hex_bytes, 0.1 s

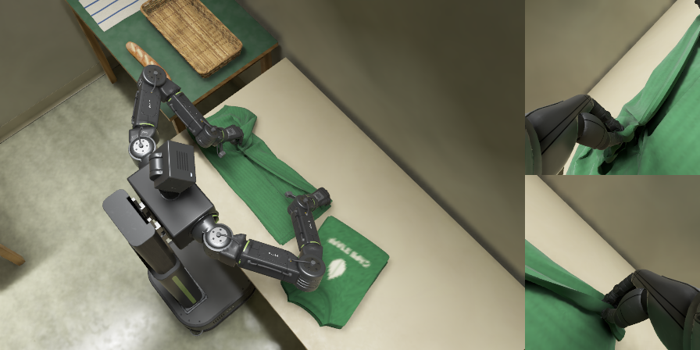R 149 1996 760, 13 98 11, 75 -17 63, 0, tips 13 29 105, 23 41 105, 4 42 107, -11 38 102, -23 40 92. L -172 1961 998, 10 99 7, -83 12 -54, 0, tips 11 -31 105, 21 -40 105, 2 -41 107, -11 -38 102, -23 -40 92. Base. Camera 2030, -4 92 40, 100 4 0

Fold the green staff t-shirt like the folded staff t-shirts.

800800800800800800FFF8008008008008008008008008008008008008008008007FB806808800800800FFF800800800800800800800800800800800800800800800800800800
